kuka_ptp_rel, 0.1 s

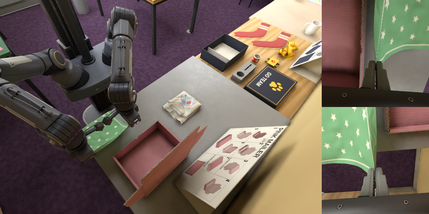R joints 32 43 45 76 -51 79 -70, 547 -306 160, 0 -2 -100, 100 0 0, 2. L joints -34 64 1 52 -19 77 -50, 548 -98 158, 1 2 -100, -100 1 0, 2. Torso joints 505. Base. Camera 889 -253 832, -39 39 -83, 69 73 2

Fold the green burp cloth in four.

R: PTP_REL {A1 0.53, A2 -0.24, A3 0.45, A4 0.47, A5 -0.45, A6 -1.21, A7 0.16}
R: GRIP(0.0)
L: PTP_REL {A1 -0.33, A2 -0.28, A3 -0.33, A4 0.50, A5 -0.56, A6 -1.13, A7 0.34}
L: GRIP(1.3)
